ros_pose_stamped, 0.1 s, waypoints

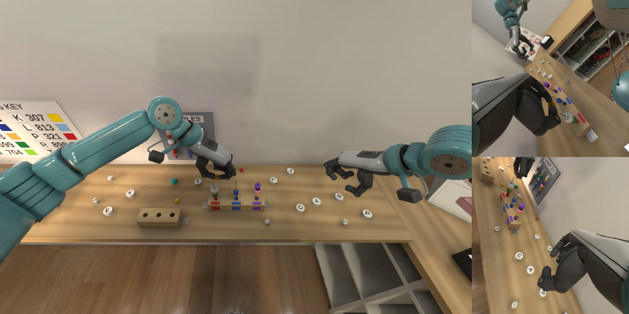R 427 -275 152, 1 0 -100, 82 57 1, 15, tips 17 26 106, 17 68 108, 6 44 74. L 454 50 145, -1 0 -100, 7 100 0, 3, tips 18 -34 106, 19 -58 108, 7 -45 63. Base. Head 0 45. Camera 135 0 548, 71 0 -71, 0 -100 0
right_pose: {position: {x: 0.4268, y: -0.2755, z: 0.1520}, orientation: {x: 0.465, y: 0.885, z: 0.002, w: 0.002}}
right_gripper: {position: 0.0145}
right_thumb: {thumb_x: 0.0174, thumb_y: 0.0261, thumb_z: 0.1064}
right_index: {index_x: 0.0174, index_y: 0.0677, index_z: 0.1081}
right_middle: {middle_x: 0.0065, middle_y: 0.0435, middle_z: 0.0737}
left_pose: {position: {x: 0.4543, y: 0.0497, z: 0.1447}, orientation: {x: -0.034, y: -0.999, z: -0.002, w: 0.003}}
left_gripper: {position: 0.0028}
left_thumb: {thumb_x: 0.0179, thumb_y: -0.0336, thumb_z: 0.1061}
left_index: {index_x: 0.0187, index_y: -0.0578, index_z: 0.1079}
left_middle: {middle_x: 0.0066, middle_y: -0.0450, middle_z: 0.0628}
base: {forward: 0.0000, left: 0.0000, turn_left: 0.000}
head: {pan: 0.000, tilt: 0.785}

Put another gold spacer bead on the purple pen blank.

right_pose: {position: {x: 0.4270, y: -0.2756, z: 0.1524}, orientation: {x: 0.465, y: 0.885, z: 0.003, w: 0.002}}
right_gripper: {position: 0.0148}
right_thumb: {thumb_x: 0.0171, thumb_y: 0.0262, thumb_z: 0.1069}
right_index: {index_x: 0.0174, index_y: 0.0669, index_z: 0.1080}
right_middle: {middle_x: 0.0065, middle_y: 0.0433, middle_z: 0.0731}
left_pose: {position: {x: 0.4576, y: -0.0551, z: 0.1454}, orientation: {x: -0.166, y: -0.986, z: 0.001, w: -0.002}}
left_gripper: {position: 0.0007}
left_thumb: {thumb_x: 0.0179, thumb_y: -0.0382, thumb_z: 0.1036}
left_index: {index_x: 0.0197, index_y: -0.0521, index_z: 0.1051}
left_middle: {middle_x: 0.0066, middle_y: -0.0450, middle_z: 0.0627}
base: {forward: -0.0005, left: 0.0002, turn_left: 0.000}
head: {pan: -0.004, tilt: 0.786}
